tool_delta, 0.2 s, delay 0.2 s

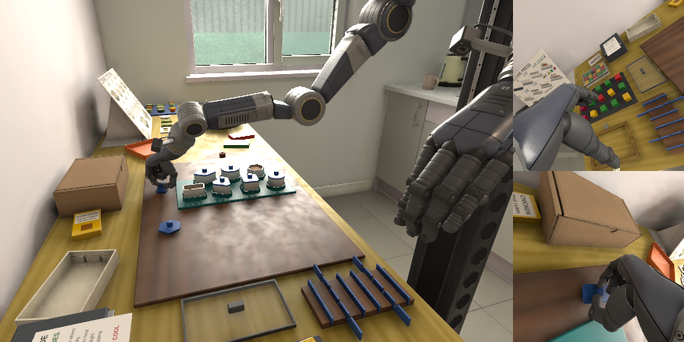R -269 401 784, 0 100 1, -90 0 44, 3, tips 17 33 107, 19 58 108, 6 43 74, -10 40 66, -22 39 59. L 211 179 300, 0 100 0, 92 0 40, 96, tips 15 12 123, 21 -106 124, 4 -106 125, -13 -107 122, -28 -104 102. Base. Camera 1278, 0 41 91, 100 1 0

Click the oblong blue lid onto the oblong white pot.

R500496485500500492497t501506497i501494497m500500497r500500497l501500497 L500500500500500500500 B500500500
